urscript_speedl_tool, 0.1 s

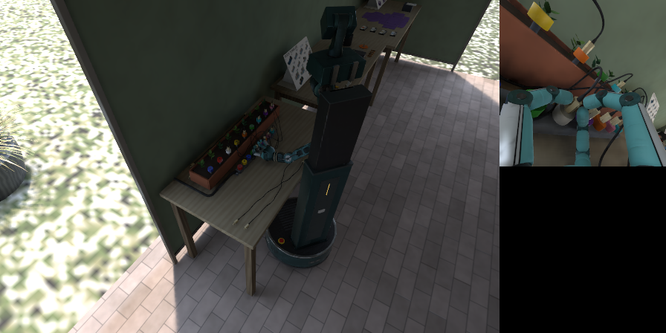R 37 1270 1391, -58 -1 81, 79 -24 56, 16, tips 0 -25 137, 9 5 136, -12 7 136. Base. Camera 2154, -1 73 68, 100 1 0

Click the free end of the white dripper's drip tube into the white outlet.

speedl(in_tool([0.011, 0.003, -0.024, 0.00, 0.00, 0.00]), a=5)
rq_move(207)
set_thumb([0.000, -0.029, -0.010])
set_index([0.072, 0.041, 0.000])
set_middle([-0.042, 0.021, 0.000])
set_base([0.000, 0.000, 0.00])
